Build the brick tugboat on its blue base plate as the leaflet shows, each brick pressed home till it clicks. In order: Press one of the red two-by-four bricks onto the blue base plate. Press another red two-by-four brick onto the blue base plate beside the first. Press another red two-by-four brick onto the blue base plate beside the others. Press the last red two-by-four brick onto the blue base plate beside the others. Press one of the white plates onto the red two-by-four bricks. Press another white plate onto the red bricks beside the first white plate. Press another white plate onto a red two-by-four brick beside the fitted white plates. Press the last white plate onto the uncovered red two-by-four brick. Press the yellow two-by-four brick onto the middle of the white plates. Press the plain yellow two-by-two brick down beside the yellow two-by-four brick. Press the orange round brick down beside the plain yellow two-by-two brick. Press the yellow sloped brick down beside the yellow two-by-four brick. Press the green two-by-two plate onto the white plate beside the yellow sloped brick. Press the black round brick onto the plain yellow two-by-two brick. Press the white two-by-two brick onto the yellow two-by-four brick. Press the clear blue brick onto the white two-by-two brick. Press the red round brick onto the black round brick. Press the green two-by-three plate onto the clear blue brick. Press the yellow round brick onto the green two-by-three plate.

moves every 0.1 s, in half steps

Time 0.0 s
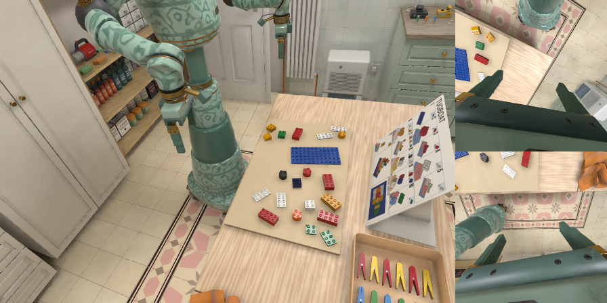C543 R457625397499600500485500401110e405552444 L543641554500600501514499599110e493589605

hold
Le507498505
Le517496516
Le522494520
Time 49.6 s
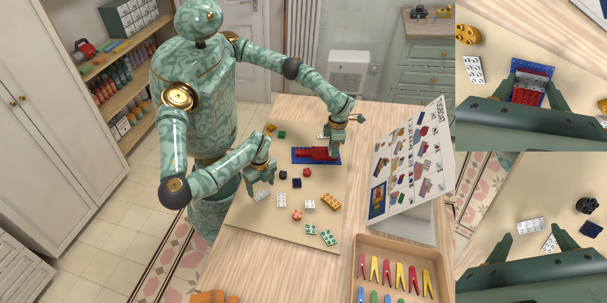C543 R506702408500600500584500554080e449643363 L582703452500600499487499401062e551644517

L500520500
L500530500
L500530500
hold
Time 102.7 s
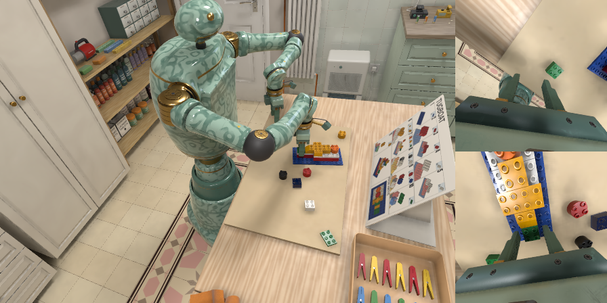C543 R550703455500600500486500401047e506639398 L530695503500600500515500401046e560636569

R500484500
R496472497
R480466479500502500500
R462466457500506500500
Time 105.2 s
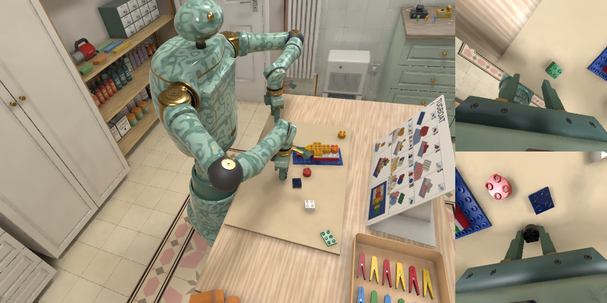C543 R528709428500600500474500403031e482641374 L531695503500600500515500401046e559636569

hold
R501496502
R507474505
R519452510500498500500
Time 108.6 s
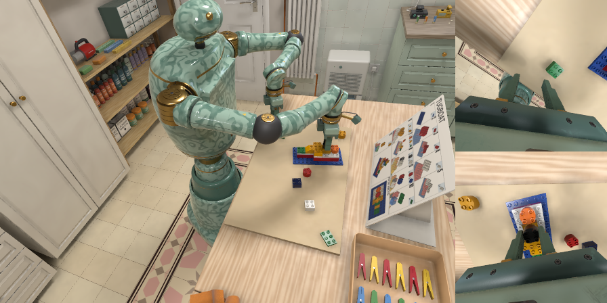C543 R574697451501600499486500401029e514636412 L530695503500600500515500401046e559636569

R500502500501500502516
R500500500
hold
hold
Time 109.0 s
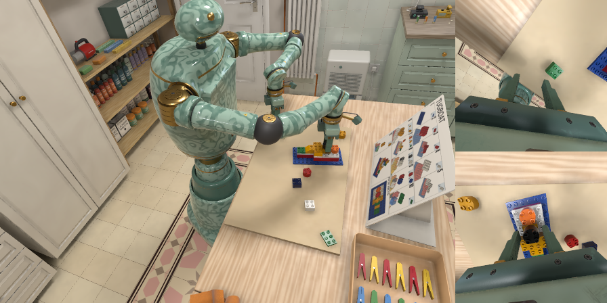C543 R574697451500600500486500401045e514636412 L531695503500600500515500401046e560636569

R498494501
R500484500
R498470496
R486462478
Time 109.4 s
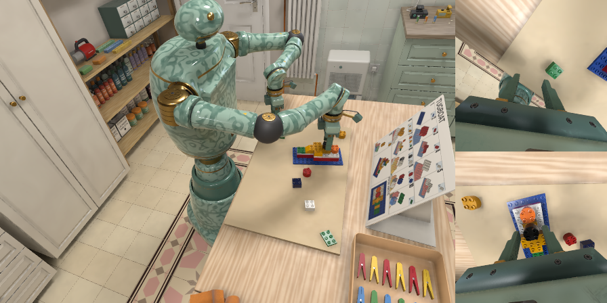C543 R574694451500600500486500401045e514634411 L531695503500600500515500401046e559636569

R476462454500500500503
R466482430
R460504415500498500500
R457518409
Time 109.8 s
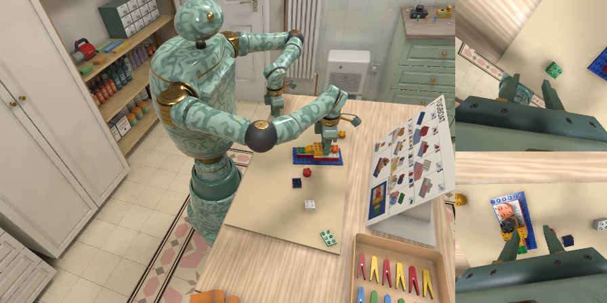C543 R568690437500600500487500401048e507632397 L531695503500600500515500401046e559636569

R456520408
R456520410
R456520410500498500500
R455520409
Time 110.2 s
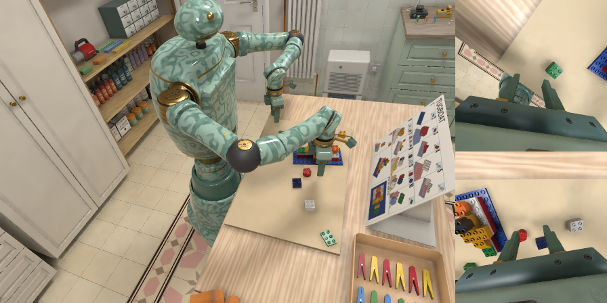C543 R558694417501600500488500401048e494634382 L531695503500600500515500401046e559636569

R456520410
R459520413498498501500
R459522418
R469524437
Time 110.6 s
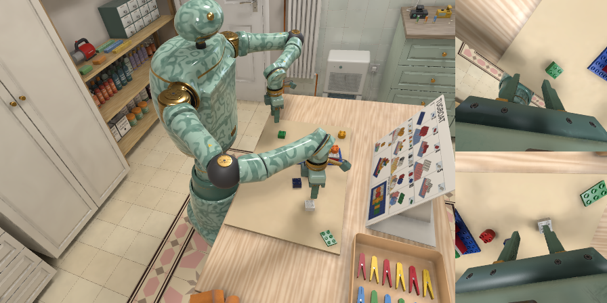C543 R550698399500600500489500401048e480637373 L531695503500600500515500401046e559636569

R479524459
R491514482500500500500
R497504495
hold
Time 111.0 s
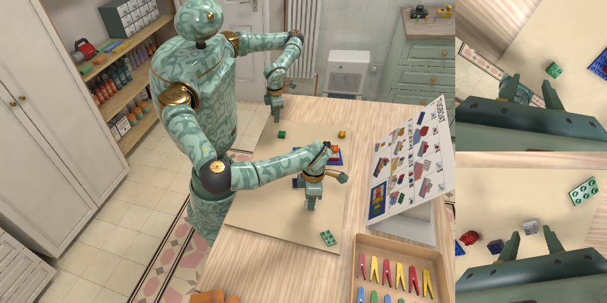C543 R546702391500600500489500401048e477639371 L531695503500600500515500401046e559636569

hold
hold
hold
R501498502
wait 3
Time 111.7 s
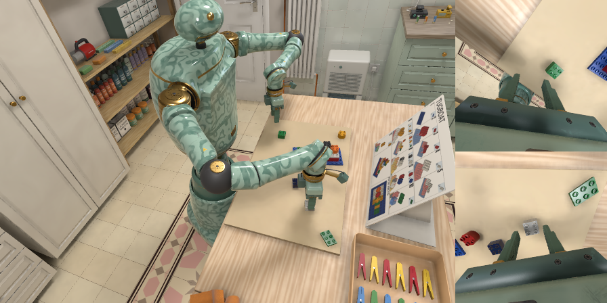C543 R546702392500600500489500401048e477638371 L531695503500600500515500401046e559636569

R499512503500498500500
R498524501
R500528500
R500526500
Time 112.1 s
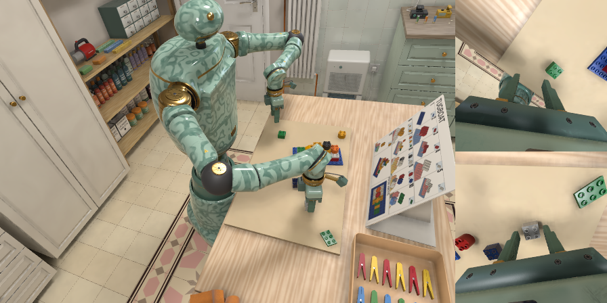C543 R546707392500600500490500400048e477641372 L531695503500600500515500401046e559636569

R500518500
hold
R498502501
R498500501500500500460
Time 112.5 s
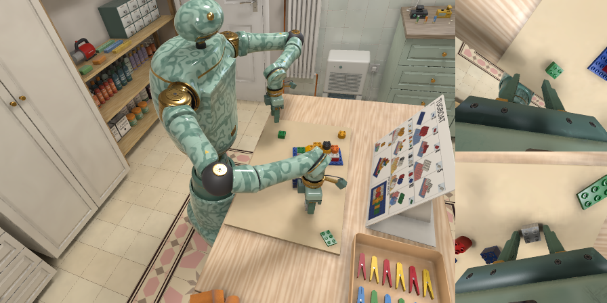C543 R546709392500600500490500400048e477642372 L531695503500600500515500401046e559636569

R498498501500500500460
R500498500500500500460
R500498500500500500490
R499496503500500500490
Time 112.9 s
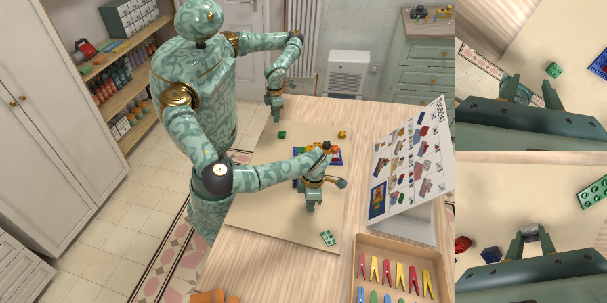C543 R546709392500600500490500400030e477642372 L531695503500600500515500401046e559636569

R501476511500500500490
R506454524
R516450553500502500500
R526458581
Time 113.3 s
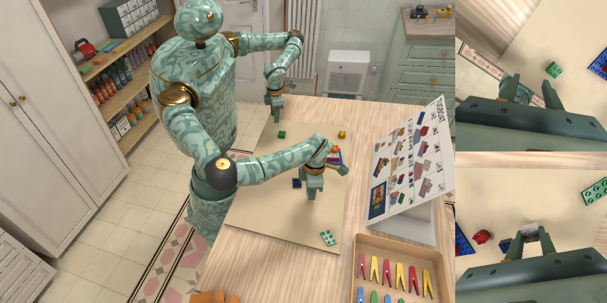C543 R549700400500600500489500401030e480638373 L530695503500600500515500401046e559636569

R531468594
R530474597500502500500
R531474599
R531474599502502499500
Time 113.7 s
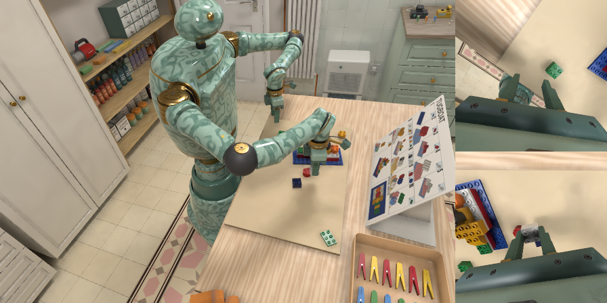C543 R556694422500600500488500401030e493635382 L531695503500600500515500401046e559636569

R531476599
R530476597500502500500
R530476597500502500500
R528482593e547494568
